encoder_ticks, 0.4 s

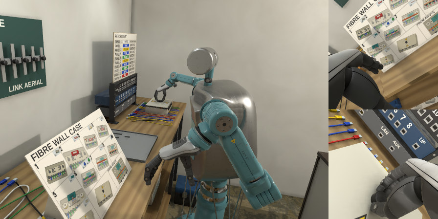R joints 117 107 -101 68 110 -64 -46, 345 -714 77, 0 0 -100, 100 3 0, 20, tips 15 29 124, 21 64 125, 4 64 126. L joints -25 55 92 120 90 -107 -5, 272 541 199, 0 0 -100, -100 0 0, 96, tips 15 12 123, 21 -106 124, 4 -106 125. Torso joints 210. Base. Camera 305 1091 574, 0 -95 -30, -100 -3 8
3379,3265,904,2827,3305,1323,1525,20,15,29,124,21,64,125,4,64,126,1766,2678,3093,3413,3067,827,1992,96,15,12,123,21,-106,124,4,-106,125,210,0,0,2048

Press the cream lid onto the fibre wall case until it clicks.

3380,3263,877,2820,3324,1343,1506,5,16,43,121,20,56,123,4,59,124,1766,2677,3093,3413,3067,827,1992,96,15,12,123,21,-106,124,4,-106,125,210,0,0,2048
